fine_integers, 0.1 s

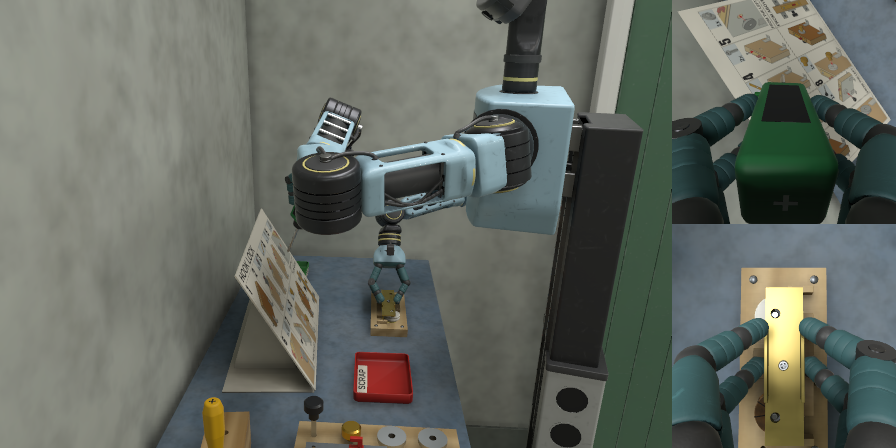R 313 -152 62, -14 50 -86, 97 26 0, 22, tips 18 -19 131, 19 19 131, -19 23 132, -19 -23 132. L 452 58 360, 41 -29 -86, -81 31 -49, 35, tips 18 26 130, 19 -25 130, -19 -24 130, -19 24 130. Base. Camera 47 1083 706, 30 -89 -33, -95 -32 1
31335,-15187,6182,-16256,-21216,-4491,2200,1823,-1906,13106,1857,1914,13076,-1857,2296,13233,-1857,-2271,13239,45179,5845,35996,-15818,23852,-7192,3517,1791,2596,13019,1857,-2541,13014,-1857,-2417,12998,-1857,2356,12967,0,0,0

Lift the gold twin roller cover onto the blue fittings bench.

31294,-15185,6232,-16255,-21217,-4489,2233,1825,-1882,13133,1857,1888,13088,-1857,1096,12833,-1857,-1071,12841,45145,5859,36078,-15822,23851,-7205,2010,1764,273,12296,2257,1258,11014,-1357,983,11298,-1457,-1143,11167,11,-18,-4
